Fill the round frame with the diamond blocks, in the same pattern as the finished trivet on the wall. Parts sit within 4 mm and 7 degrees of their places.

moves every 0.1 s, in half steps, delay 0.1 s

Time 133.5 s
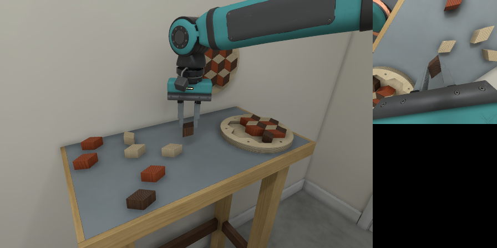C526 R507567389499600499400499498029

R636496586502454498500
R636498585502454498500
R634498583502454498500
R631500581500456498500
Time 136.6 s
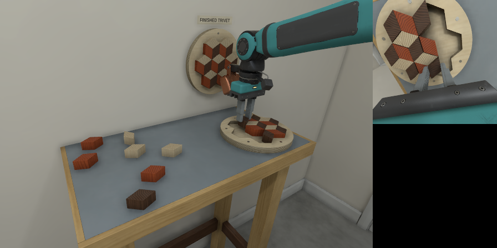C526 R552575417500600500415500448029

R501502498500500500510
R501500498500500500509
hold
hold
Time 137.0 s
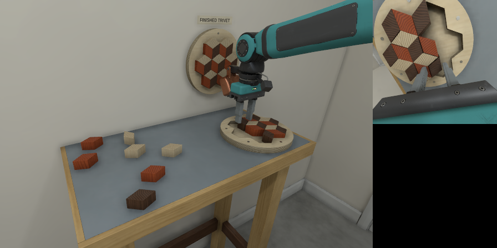C526 R552575417500600500415500448038

hold
hold
R499488497
R498478496
R488468493500496500500
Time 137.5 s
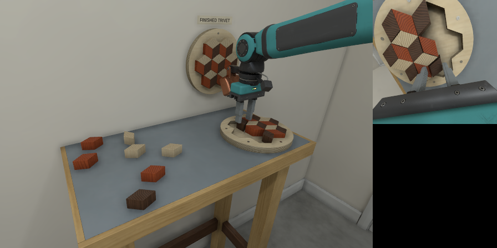C526 R552575417500600500415500448038

R473466486500490500507
R448474473500480500500
R421482460500470500500
R396492448499462502500
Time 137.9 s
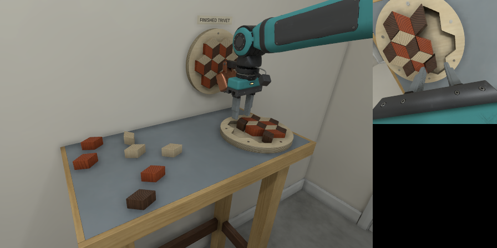C526 R547571415501600500418500443045

R377496438499456502500
R366498434499452502500
R362498430499450501500
R359498429500448503500
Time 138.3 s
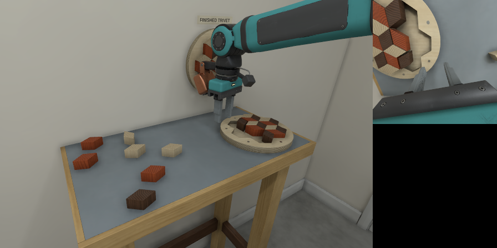C526 R527570406501600500435501424045

R359498429500448503500
R358498429500448503500
R357498429498448501500
R359498428498448501500
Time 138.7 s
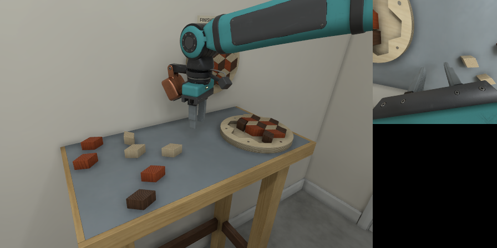C526 R509570397500600500454501411045

R359498428498448501500
R362498430499450503500
R366500432499450503500
R377502438499456502500
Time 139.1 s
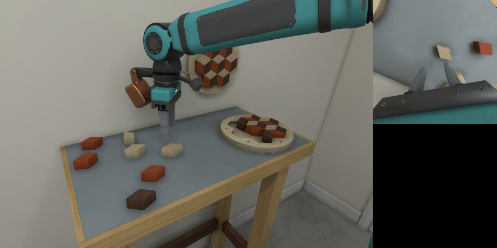C526 R485570385501600500482500402045

R392506445498460502500
R414508456500468502500
R435510467500476502500
R459508477500484502500
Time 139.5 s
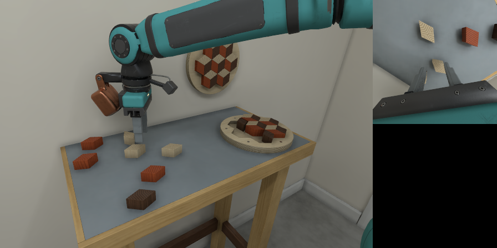C526 R471571378500600500500500400045

R476506486
hold
hold
hold
